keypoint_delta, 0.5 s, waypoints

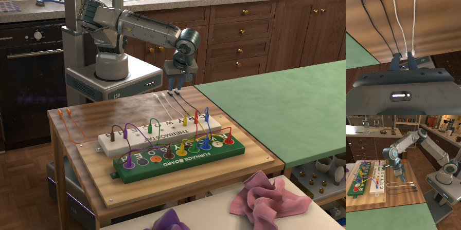R 42 686 1445, -15 91 38, -95 -2 -32, 22. Base. Camera 770, 2 49 87, 100 -5 0

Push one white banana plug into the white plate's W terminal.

R481519521493487522493489520 B500500500
